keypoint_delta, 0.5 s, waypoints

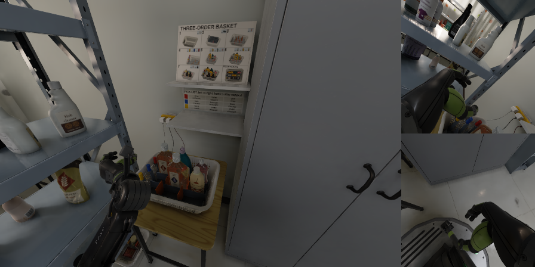R 221 964 0, -51 86 6, 79 44 42, 55, tips 15 12 124, 24 82 125, 6 82 125, -10 40 66, -21 39 59. L -282 318 388, -9 27 96, 99 7 8, 54, tips 15 -13 124, 24 -81 125, 6 -82 125, -10 -40 66, -21 -39 60. Base. Head -7 30. Camera 1435, 0 50 87, 100 0 0

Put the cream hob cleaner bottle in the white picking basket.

R500500500500500501500500501t500500500i500500500m500500500r500500499l500500500 L444337556389517495405525419t500501500i500499500m500501500r500500500l500500500 B500500500
